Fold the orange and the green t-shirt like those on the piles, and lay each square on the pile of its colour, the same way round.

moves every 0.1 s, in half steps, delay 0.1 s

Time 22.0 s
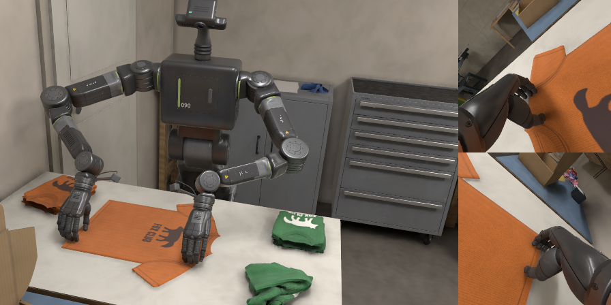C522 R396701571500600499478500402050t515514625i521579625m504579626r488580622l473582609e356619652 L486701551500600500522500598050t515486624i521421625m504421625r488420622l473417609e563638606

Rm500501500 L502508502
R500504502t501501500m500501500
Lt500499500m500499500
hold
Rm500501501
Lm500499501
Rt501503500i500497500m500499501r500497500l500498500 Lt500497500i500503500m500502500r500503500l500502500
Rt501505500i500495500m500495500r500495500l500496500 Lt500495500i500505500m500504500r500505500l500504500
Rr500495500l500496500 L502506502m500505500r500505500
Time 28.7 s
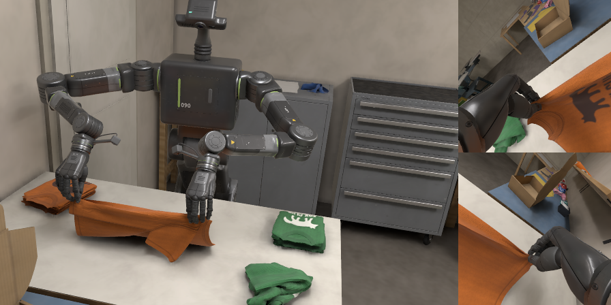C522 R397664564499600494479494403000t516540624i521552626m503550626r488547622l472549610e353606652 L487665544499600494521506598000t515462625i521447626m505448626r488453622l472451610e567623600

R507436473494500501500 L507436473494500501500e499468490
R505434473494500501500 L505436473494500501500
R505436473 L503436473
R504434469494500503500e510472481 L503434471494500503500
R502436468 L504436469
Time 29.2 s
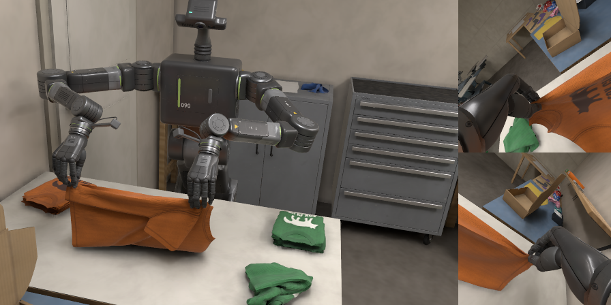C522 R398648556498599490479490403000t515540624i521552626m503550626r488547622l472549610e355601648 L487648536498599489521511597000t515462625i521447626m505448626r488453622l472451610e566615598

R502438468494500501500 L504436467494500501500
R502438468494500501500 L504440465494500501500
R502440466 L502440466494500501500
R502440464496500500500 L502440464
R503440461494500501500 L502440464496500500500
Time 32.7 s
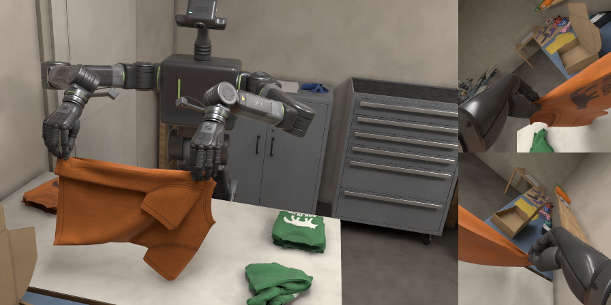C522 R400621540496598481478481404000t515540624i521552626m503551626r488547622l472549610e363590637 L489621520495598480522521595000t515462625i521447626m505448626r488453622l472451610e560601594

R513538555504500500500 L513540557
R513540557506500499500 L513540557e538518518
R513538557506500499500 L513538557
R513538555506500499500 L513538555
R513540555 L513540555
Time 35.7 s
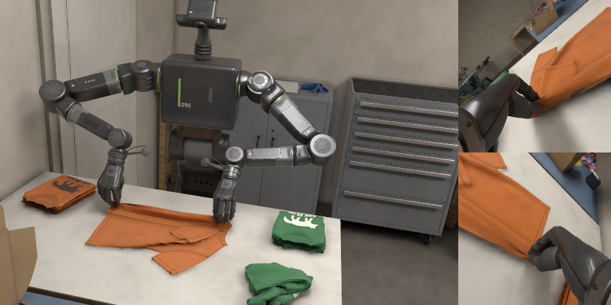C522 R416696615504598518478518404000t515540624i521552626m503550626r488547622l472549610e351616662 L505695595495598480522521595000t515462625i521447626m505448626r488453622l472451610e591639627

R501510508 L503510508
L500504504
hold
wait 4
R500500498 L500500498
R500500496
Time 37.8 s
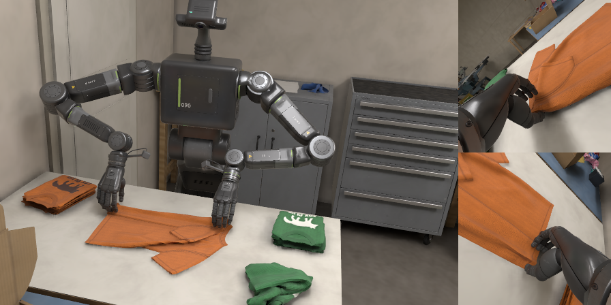C522 R416698616504598519478519404042t515518624i521575625m504575625r488575621l472574610e351618662 L506698596495598480522521595042t515482624i521425625m504425625r488426622l472425610e592641629

hold
hold
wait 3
R500492500 L500492498
R500482500 L500480500
R500468500498500500500 L500466500502500500500
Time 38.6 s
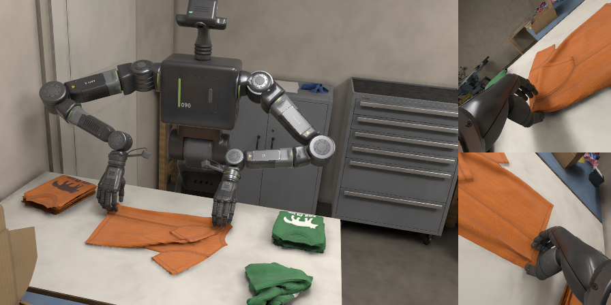C522 R416697616504598519478519404040t515519624i521574625m504574625r488575621l472576609e351617662 L506698596495598480522521595040t515481625i521425626m504425625r488425622l472423609e592641629

R500456502496500502500 L500454500504498500500
R500444498496500502500 L501448494506498497500e502476480
R499440492494500501500 L503448488510500497500e501468474
R494440485494500501500 L503450475512500497500
R487444473494500503500e493472505 L504454463512500499500
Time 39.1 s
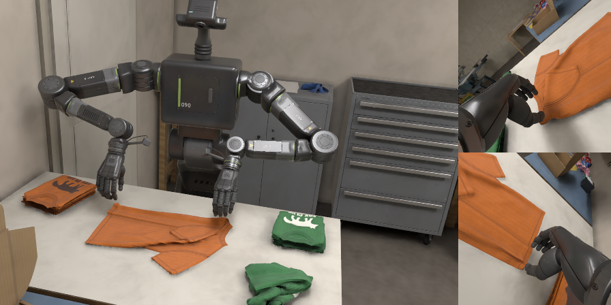C522 R416686615503599515478516404040t515519624i521574625m504574625r488575621l472576609e350613664 L506686595497599484521516596040t515481625i521425626m504425625r488425622l472423609e592636625

R484452464494500503500e494472501 L502462451510500499500
R481460456494500501500 L503468443508500499500
R478468454494500501500 L505476439508500497500
R478472452494500501500 L506480437508500499500
R478478454494500501500 L504484437506500499500
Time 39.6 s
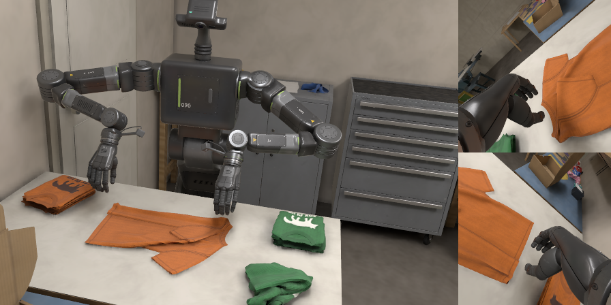C522 R410674604502600510478510403040t515519624i521574625m504574625r488575621l472576609e348607665 L507677581499600494521506597040t515481625i521425626m504425625r488425622l472423609e592628620

R478480452494500501500 L506488435506500499500
R478484454 L505490439506500499500
R481490458496500502500 L505492445504500500500e490484483
R484492466 L505496457502500500500
R489494477 L502498469502500500500
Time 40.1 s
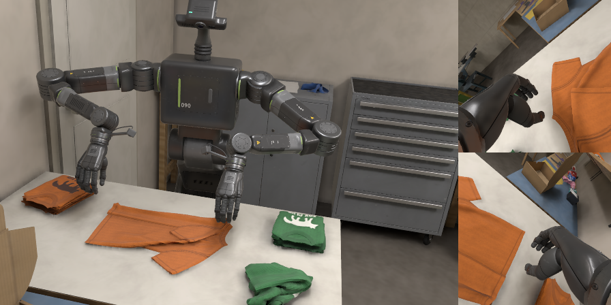C522 R405670593501600506478506403040t515519624i521574625m504574625r488575621l472576609e349605663 L508674567499600499521501598040t515481625i521425626m504425625r488425622l472423609e590624615

R494496487 L502498482
R500498496498500500500
hold
hold
R500498502
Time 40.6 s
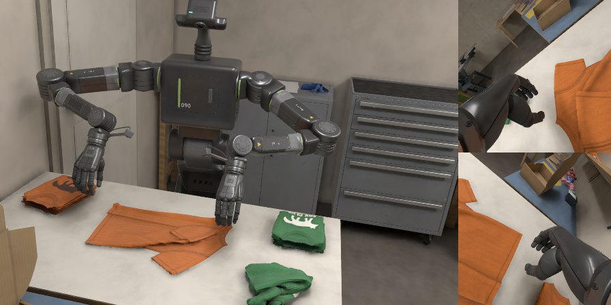C522 R404669590501600505478505403040t515519624i521574625m504574625r488575621l472576609e349605662 L508674562499600500522500598040t515481625i521425626m504425625r488425622l472423609e589623614

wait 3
R500498504 L502498502
hold
hold
L500498502
R502498500
hold
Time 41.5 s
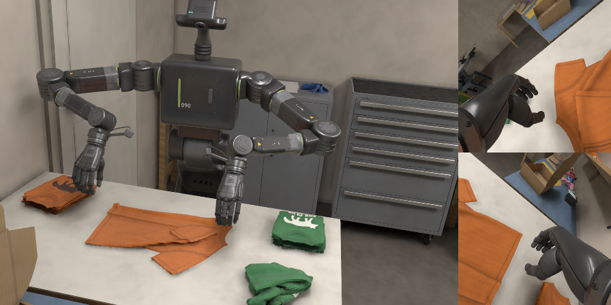C522 R403669590501600505478505403040t515519624i521574625m504574625r488575621l472576609e349605662 L508674562499600500521500598040t515481625i521425626m504425625r488425622l472423609e589623614

R502498502500500498500
R506498503501502494500
R511500505501506490500
R517502504502510486500e502496496
R521504506504514479500e502492496
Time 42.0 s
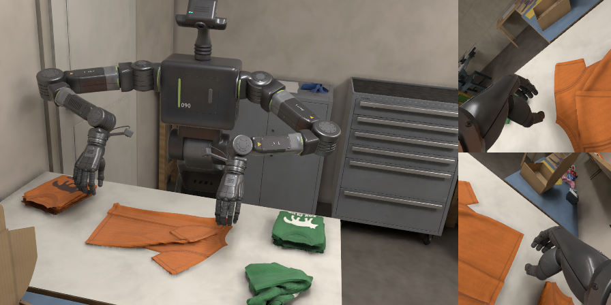C522 R405670590505600505476506403040t515519624i521574625m504574625r488575621l472576609e349605663 L508674562499600500521500598040t515481625i521425626m504425625r488425622l472423609e589623614

R527504505505518475500
R533506506506524469500
R537504508508528465500
R541502509509532459500e500498500
R543500509513534456500e500494498
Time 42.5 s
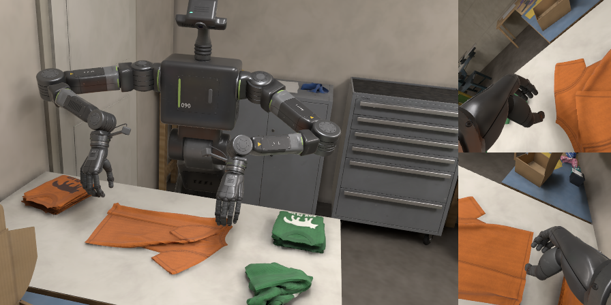C522 R413671592530595507462519409040t515519624i521574625m504574625r488575621l472576609e349606662 L508674562499600500521500598040t515481625i521425626m504425625r488425622l472423609e589623614

R545498507516540452500e500496498
R549496506520546449500e500504498
R549490504522550445500e502502498
R551488502527554442500e502502496
R548484498533558438500e500500498
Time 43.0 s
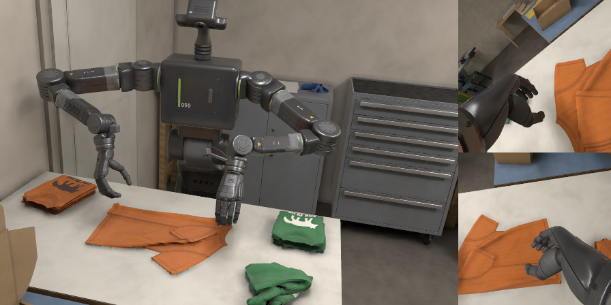C522 R427670593570572501447552433040t515519624i521574625m504574625r488575621l472576609e349605661 L508674562499600500521500598040t515481625i521425626m504425625r488425622l472423609e589623614

R548480496536560435500e502504498
R547474492544566430500e502502496
R546466484551570425500e503506494
R543460475559574418500e503504492
R536454465562578414500e505502489
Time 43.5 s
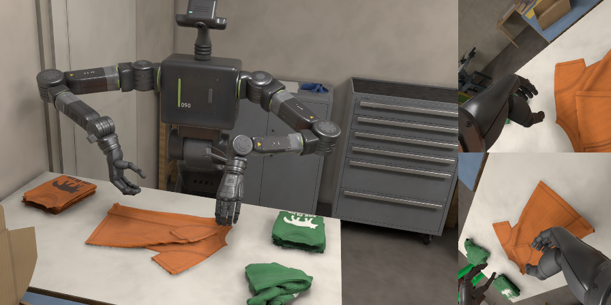C522 R440662589592525469470595488040t515519624i521574625m504574625r488575621l472576609e350606660 L508675562499600500521500598040t515481625i521425626m504425625r488425622l472423609e589623614

R527450454566578413500e505502487
R516450448566574413500e506506487
R503456441562570414500e506508487
R488462435560570416500
R476472432559570420500
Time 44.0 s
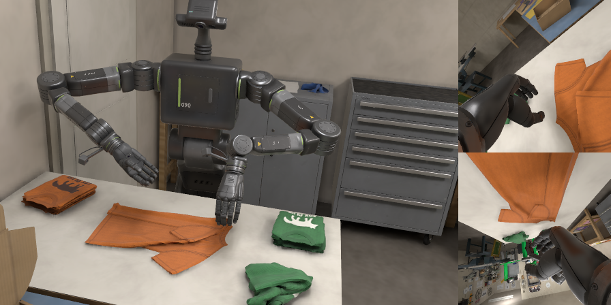C522 R445649575558496418554576535040t515519624i521574625m504574625r488575621l472576609e351607656 L508674562499600500521500598040t515481625i521425626m504425625r488425622l472423609e589623614

R466480436559568422500
R459492441557568423500
R451504444555570425500
R448516452554568431500
R445528460552568433500e507510489
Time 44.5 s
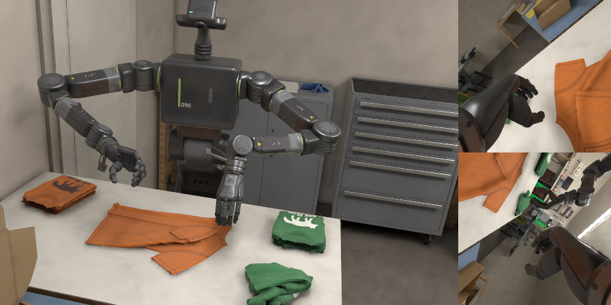C522 R433647557504525403600504505040t515519624i521574625m504574625r488575621l472576609e353608652 L508674562499600500521500598040t515481625i521425626m504425625r488425622l472423609e589623614

R444536473551566435500
R448544484549564440500
R451546492548564444500
R454550502546562450500
R461550511543560455500e506500487
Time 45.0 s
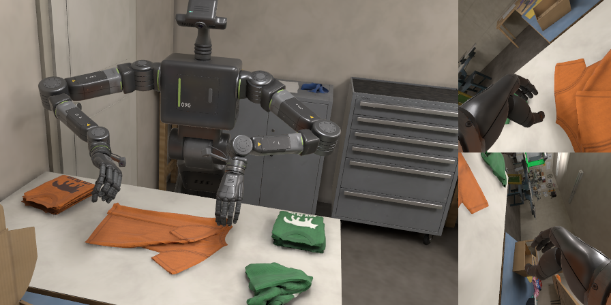C522 R418659551480571432572464441040t515519624i521574625m504574625r488575621l472576609e355610649 L508674562499600500521500598040t515481625i521425626m504425625r488425622l472423609e589623614

R468548518539556459500e506498487
R472544521536552465500e505498489
R477540525533548470500
R483536526531544474500
R487530528528538479500
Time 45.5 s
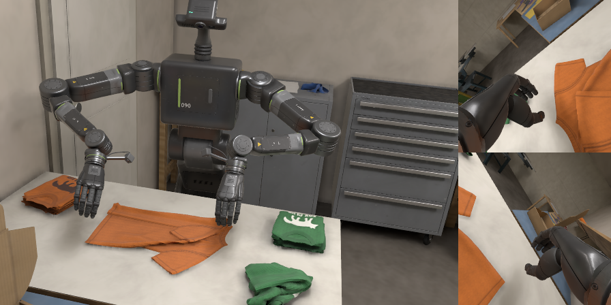C522 R409673556486595472521475406040t515519624i521574625m504574625r488575621l472576609e357611647 L508675562499600500521500598040t515481625i521425626m504425625r488425622l472423609e589623614

R491526527524534483500e505498491
R493522527520530485500
R496516521517524488500
R498512518515518490500
R497508512509512495500
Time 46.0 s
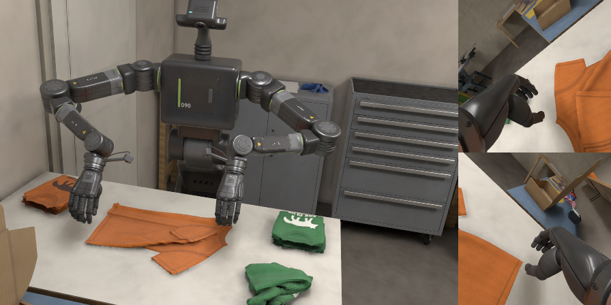C522 R407681564497600495489495401040t515519624i521574625m504574625r488575621l472576609e358611645 L508674562499600500521500598040t515481625i521425626m504425625r488425622l472423609e589623614

R499504508506506497500
hold
R500496504500500500500
R500496502
hold
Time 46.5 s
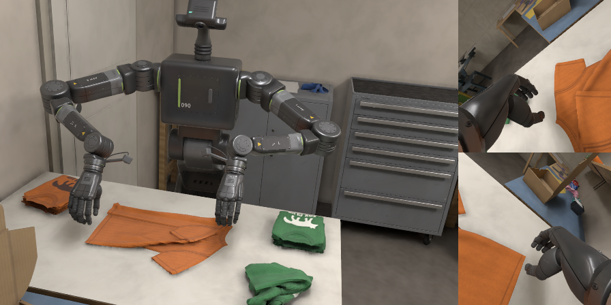C522 R407682565500600500483500401040t515519624i521574625m504574625r488575621l472576609e358612645 L508674562499600500521500598040t515481625i521425626m504425625r488425622l472423609e589623614

hold
Rt500501500r500498500l500498500 L489498495t500497500i500502500m500501500r500502500l500502500
R502500502t501508499i500497500m500499500 L476500485t500492499i500504499m500502499
R500502502t500502500i500499500 L461502475500500498500t500497500i500502500m500501500
R500504502t500506499i500497500m500498500 L452504468t500501500m500501500
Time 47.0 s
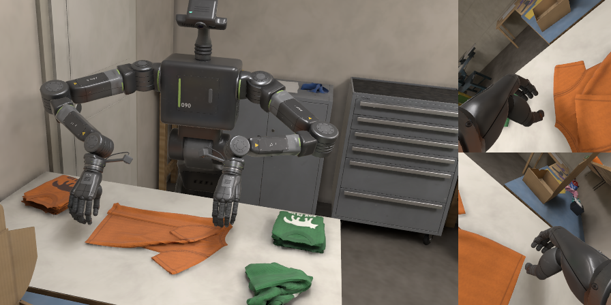C522 R407682565500600500483500401035t515523624i521573625m504574625r488573621l472575609e358612645 L505675560499600500521500598034t515477624i521428625m504427625r488427622l472425609e586624612

R500508502t499497500i500500501 L443510465t500503500
R500510502 L443516461m500501500
R500512502t500497501i500501500 L443520461
R502514502 L445522458e436510473
R502518502 L445526458498498500500e435508476
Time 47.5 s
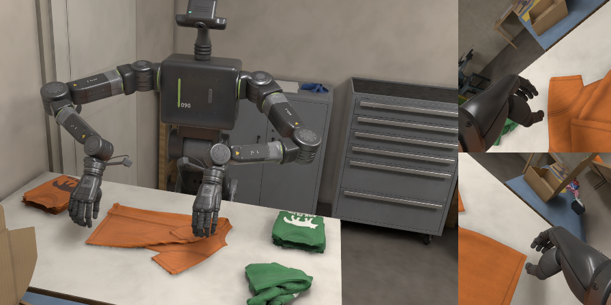C522 R407685565500600500483500401036t515521624i521572626m504572625r488573621l472575609e358613645 L490679550500600501521499598036t515479624i521428626m504428625r488427622l472425609e571627604

R500520502 L449530458
R500524502 L453538459
R502526502 L459542463
R502526502 L468544468
R500522502 L475542475
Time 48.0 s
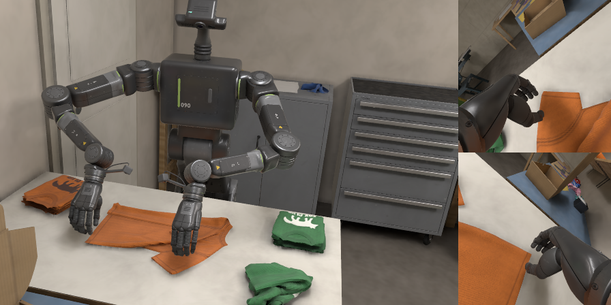C522 R407692566500600500483500401036t515522625i521572625m504572625r488573621l472575609e359616644 L477689539501600500521500598036t515479624i521428626m504428625r488427622l472425609e554631600

R502518502e505504493 L484534482
R502512502 L489522489
L495510495
L500502500
R502498502
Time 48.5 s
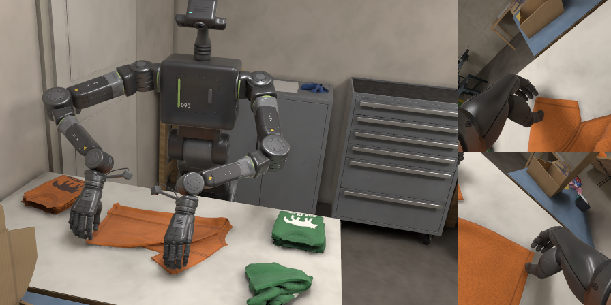C522 R407696565500600500483500401036t515522625i521572625m504572625r488573621l472575609e360618644 L474696535501600500521500598036t515479624i521428626m504428625r488427622l472425609e546634600

hold
hold
R502502504 L502504502
R503512506500502502500 L502512504
R505518507 L503518506
R505520509 L502520504
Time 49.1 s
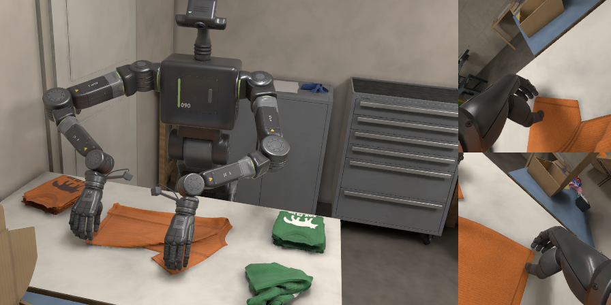C522 R407697566500600500483500402036t515522625i521572625m504572625r488573621l472575609e361618644 L474697535501600500521500598036t515479624i521428626m504428625r488427622l472425609e546635600

R503518508 L502518504
R503512506 L502512502
R502504502 L500506502
R502504502 L500506502
R502506502t500499500
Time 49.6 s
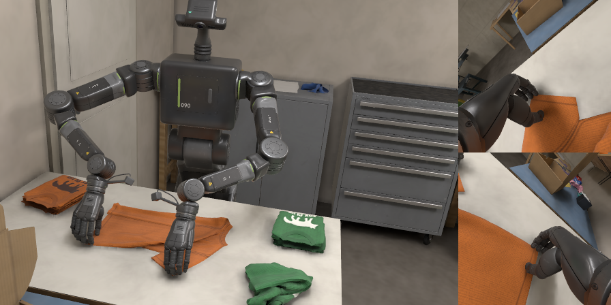C522 R407701567499600500482500402036t515522625i521572625m504572625r488573621l472575609e361621644 L474701535501600500521500598036t515479624i521428626m504428625r488427622l472425609e545637601

L502506502
Rm500500501
Li501500500
Rt501499500
Lt501499501
Rm500501500
Lm500499501
Li500499499
Rt501502500i500498500m500498500r500498500l500497500 Lt501496500i500503500m500502500r500504500l500503500
Rt500504500i500496500m500496500r500496500l500494500 Lt501493500i500505500m500505500r500506500l500505500
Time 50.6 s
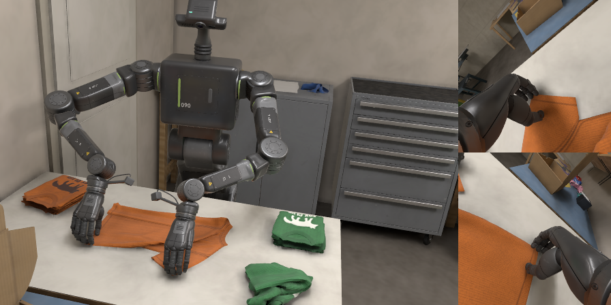C522 R407701567499600500482500402036t515521624i521572625m504572625r488573621l472575609e362621643 L474701535500600500521500598036t515479625i521428625m504428625r488427622l472425609e545637601

Ri500496500 Li500504501m500505500l500505500
Rt500504500i500496500m500496500r500496500l501495500 Lt500493499i500505500m500505500r500506500l500505500
Rt501504500i500496500m500496500r500496500l501495500 L502506502t500493499i500506500m500505500r500506500l500505500
Rt501504500i500496500m500496500r500496500l500495500 Lt500493500i500507500m500505500r500506500l500505500
Rt501505500i500495500m500496500r500496500l500495500 Lt501495500i500506500m500505500r500506500l500505500
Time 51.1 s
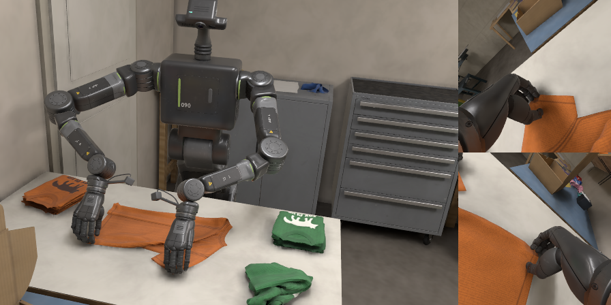C522 R408701567499600500482500402029t514524624i521567625m504567625r488568621l473567609e362621643 L474701536500600500521500598024t514473625i521435626m504434625r488436622l472432609e545637601

Rt501505500i500495500m500496500r500496500l500495500 Lt501495500i500506500m500505500r500506500l500505500
Rt501505500i500495500m500496500r500496500l500495500 Lt501493500i500507500m500505500r500506500l500505500
Rt500506500i500495500m500496501r500496500l500495500 Li500506500m500505500r500506499l500505500
Rt500506500i500495500m500496501r500496500l500495500 Lt501493500i500507500m500505500r500506499l500505500
Rt500506500i500495500m500496500r500496500l500495500 Lt501492499i500507499m500505500r500506500l500505500
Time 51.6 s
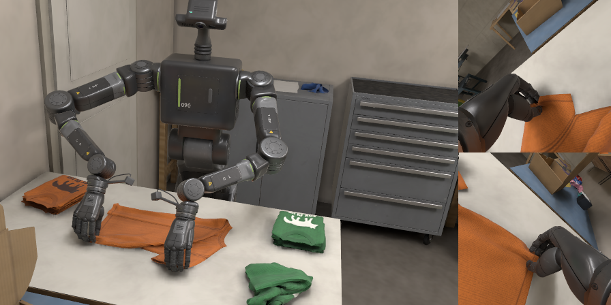C522 R408701567500600500482500402018t515527625i521560625m504561625r488561621l472559609e362621643 L474701536500600500521500598009t514467625i521444626m504442625r488445622l472440609e545637601

Rt501507500i500495500m500495500r500496500l500495500 Lt501491499i500507498m500505500l501505500
Rt501507500i500494500m500495500r500496500l500495500 Lt501492499i499506498m500506500r500505500l501505500
Rt501508499i500494499m500495500r500496500l500495500 Lt501496499m500506500l500505500
R500504500t501503499i500494499m500495500r500496500 Lm500506500l500505500
Ri500494499m500495500r500496500 Lt502482494i499508497m500503498
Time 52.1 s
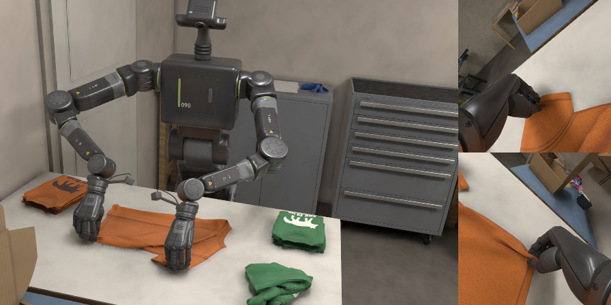C522 R408701567500600500482500402005t514533625i521553626m504554625r488555621l472551609e362621643 L474701536500600500521500598000t514463626i521449626m504449626r488453622l472448609e545637601

Rm500495500r500496500l501499500 Lt504469488i498514494m501506496
R500506502t501510498m500499499r500494500 Lt506460481i498519491m501508494
Rt502523492i499491496m501496497 Lt506461481
Rt504535485i498485492m501493495
R500504502t505536483i497483491m501491495 Li499521490
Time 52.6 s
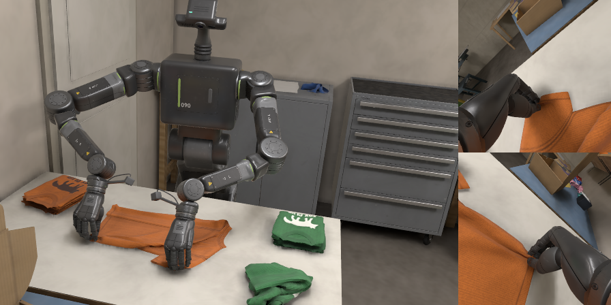C522 R408701567499600500482500402000t515535625i522549625m504550625r488548621l473549609e362621643 L474701535500600500521500598000t513462625i520448626m504450626r488453622l472451609e545637601

hold
L502508502
R500506502
L502506502
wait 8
R500504500
L502508502
R500506502
R500506502
hold
hold
R500500502 L504498502
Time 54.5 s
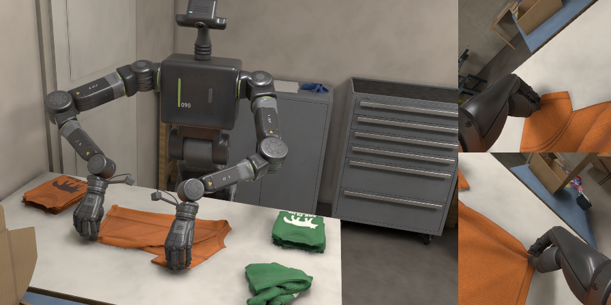C522 R408701567499600500482500402000t515537624i523550625m505551625r488547621l473549609e362621643 L474701536500600499521500598000t513461625i521448626m504449626r488453622l472451609e545637601

R500496502500500500500 L504488503500502502500
R500488502498500500500 L503474508
R503480506 L503460512498500502500
R503476508496500500500 L506452517496500500500
R503474508496500498500m500489495 L507452521496500500500
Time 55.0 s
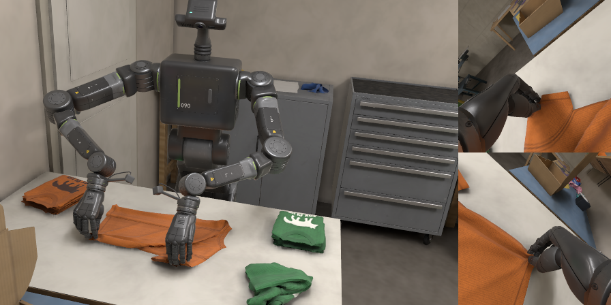C522 R408699567499600499482499402000t515538624i523550625m505552626r488547621l473549609e361620644 L474697537499600499521501598000t513461625i521448626m504449626r488453622l472451609e548636601

R503478510496500498500 L509456525496500502500
R503480510496500500500t505533484 L508460529496500502500
R504484514496500502500i496482492 L510464535496500500500e526488501
R504484516496500500500 L509466539
R506486519496500500500i496481491 L511468541498500500500
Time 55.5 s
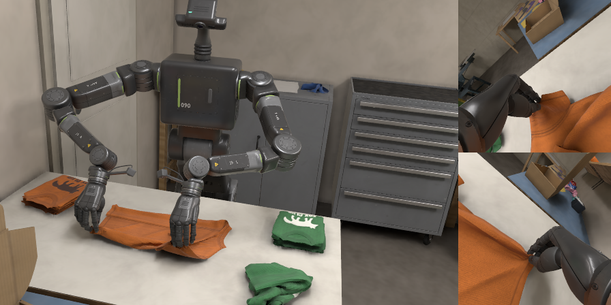C522 R408694570499600495482495402000t513539624i522550626m502551626r488547621l473549609e359619647 L476685544498600495521505598000t513461625i521448626m504449626r488453622l472451609e555633601

R506488519496500500500t506534483m503488494 L511472541496500500500
R504490520496502500500 L511474543
R504492520i497481491 L511478545498500500500
R507492521498500500500 L512482547498500502500
R504494520496500502500 L512488549496500500500
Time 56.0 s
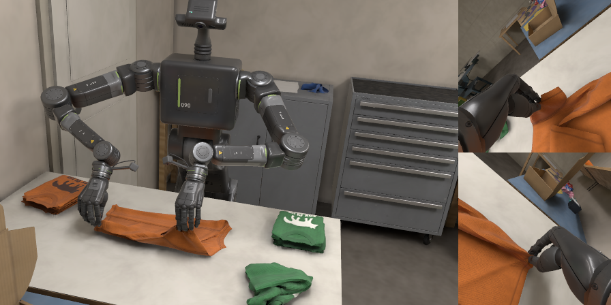C522 R409692574499600492481492402000t514538624i522550626m509552626r488547621l473549609e357619650 L479679555498600492521508597000t513461625i521448626m504449626r488453622l472451609e562632602

R504496520496502502500 L512492549496500500500e521502510
R504498520496502500500 L512500549496500500500e519504510
R506500519496500500500 L514508549496500500500e520508512
R506502519494500501500 L512512549496500500500
R506504517 L512516547496500502500
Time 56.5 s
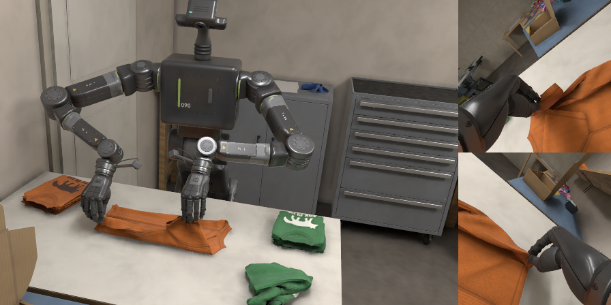C522 R410691579498599488481488403000t514538624i522550626m509552626r488547621l473549609e355620653 L482679567497599488521512597000t513461625i521448626m504449626r488453622l472451609e567634605

R504506518496502500500 L512520547496500502500
R504506518496502502500e498502504 L511524545496500500500
R504506516496502502500 L511524543496500500500
R504508514496500500500 L511526541496500500500
R506510515496500500500 L511532539496500500500
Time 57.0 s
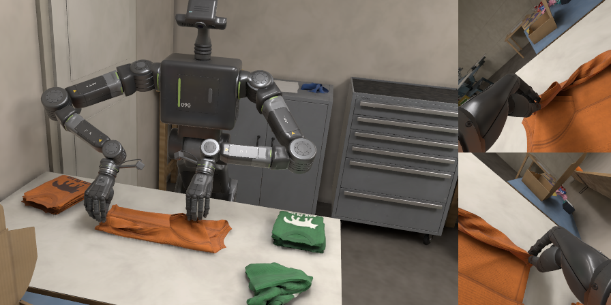C522 R411693583497599485479484403000t514538624i522550626m509552627r488547621l473549609e355621655 L484685579496599485521516597000t513461625i521448626m504449626r488453622l472451609e571639610

R504512516496500500500 L508534535
R504514514496500500500 L506536530496500500500e506518515
R503514512496500500500 L505536524e504516514
R503512508496500502500 L504534520498500500500e504514514
R503510506 L504526514498500500500e503512512
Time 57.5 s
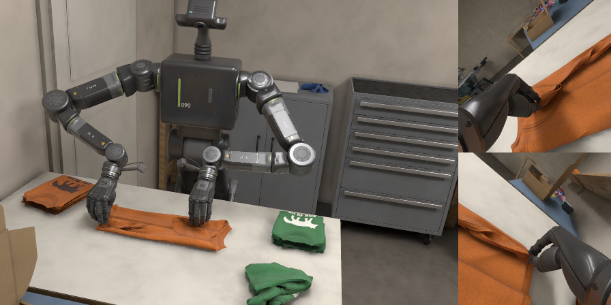C522 R411697586496598481480481404000t514538624i522550626m509552627r488547621l473549609e355624657 L486694586496598482521519596000t513461625i521448626m504449626r488453622l472451609e572644615

R502508504498500500500 L503518510
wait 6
L502500502
hold
hold
hold
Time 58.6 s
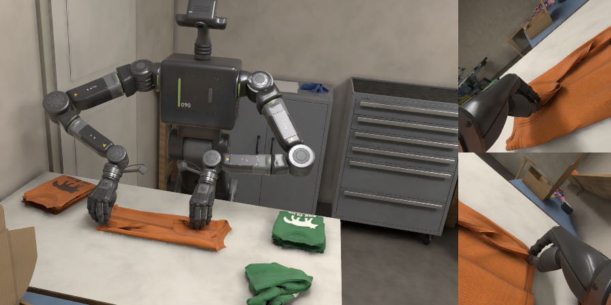C522 R412698587496598480480480404000t514538624i522550626m509552627r488547621l473549609e356625657 L486697588496598481521520596000t514461625i521448626m504449626r488453622l472451609e573646617

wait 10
R500500502
R500500504t504524489i498490495m496493495r499506501l498505501 Lt504474488i498513494m501503497r499494501l498495501
R502498504t502501498i499508500m496508499r499513501l497517501 L502496502t502498497i500493500m500489500r499484501l498484501
R503498506t501483501i499519501m497519499r499522501l499524501 L502494504t502518500i500482500m500482500r499474500l499476501
R503496508t502478501i499523500m499521500r500524501l501521499 L503494506t502523500i501479499m500478500l501481500
R503496510t501479501i499519499m499517499r501516499 L503494506t501523501i500482499r501488499l501490499
R503496510t500491500i500509499m499507500l502506499 L503494508t500510500i500492499m500493500r501495500l502494499
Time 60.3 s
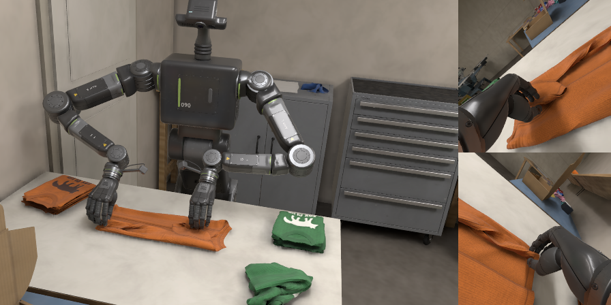C522 R412698588496598480480480404025t515527624i521566626m505568626r487568623l471571610e355625658 L486697589495598481521520596024t515472625i521433626m504433625r487431622l471430611e573646617

R504496514t500498500 L503494510t500502500i500498500
R504496516t500501500 L503496512i500501500r500498500
R506496519 L504496514
R507496521 L504496516
R507496523 L504498516
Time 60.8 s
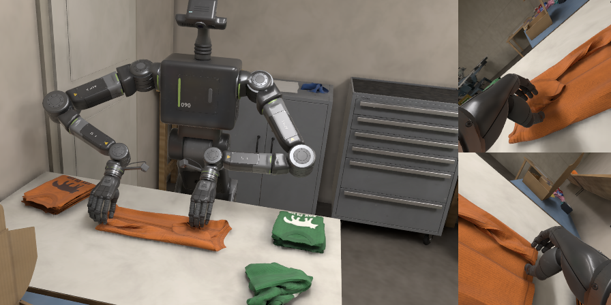C522 R413698591496598480480479404041t515519624i521575625m504575625r488575621l473577609e355625659 L487696591496598481521520596041t515481625i521426625m504426625r487425622l473424610e573647618

R505498524 L504498518
R505498526 L506498519
R507496525e497496504 L506496519
R507492525 L504494518
R507488523 L504490516
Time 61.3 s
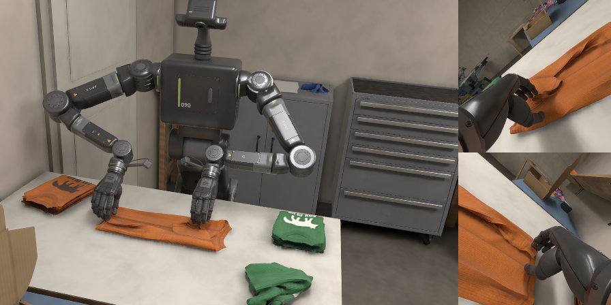C522 R414697598496598480480480404041t515519624i521575625m504575625r488575621l473577609e354625662 L488695596496598481521520596040t515481625i521426625m504426625r487425622l473424610e574648620

R507484521 L506484513
R504472518 L514470512e511488495
R504460514 L523460507e521478493
R503450510 L534452502e532470498
R503446506 L540448497e540464501
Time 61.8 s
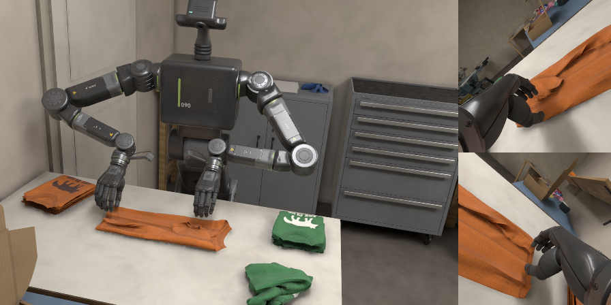C522 R415693603496598480480479404041t515519624i521575625m504575625r488575621l473577609e352623664 L490690599495598481521520596040t515481625i521426625m504426625r487425622l473424610e577646619

R502448504 L542448497e543462503
R502452500 L540452495e541464505
R500458498 L534460494e535468506
R500466500 L524472495e525476503
R502480500 L510484497
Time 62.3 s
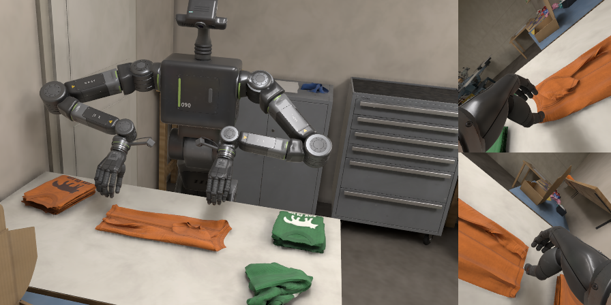C522 R415679604496598480480479404041t515519624i521575625m504575625r488575621l473577609e350618665 L501677598495598481521520596040t515481625i521426625m504426625r487425622l473424610e587637621

hold
hold
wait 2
L502500500
Rt500503500i500498500m500497500r500498500l500498500 Lt500496500i500502500m500503500r500503500l500501500
R496500497502494500500t500504500m500499500r500496500l500496500 L498500500500506500500t500495499m500501500r500504500l500503500
